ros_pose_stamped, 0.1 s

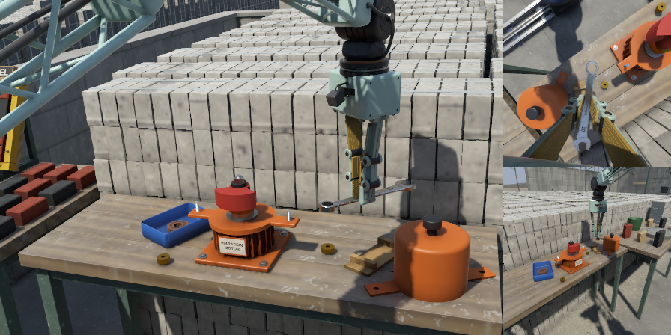R 1028 -321 961, 0 1 -100, 67 74 1, 18. Camera -12 -505 1402, 87 35 -34, 35 -93 -7
pose: {position: {x: 1.0276, y: -0.3214, z: 0.9606}, orientation: {x: -0.361, y: -0.933, z: -0.006, w: 0.004}}
gripper: {position: 0.0180}

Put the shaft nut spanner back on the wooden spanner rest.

pose: {position: {x: 1.0258, y: -0.3384, z: 0.9106}, orientation: {x: -0.289, y: -0.957, z: 0.001, w: -0.001}}
gripper: {position: 0.0002}
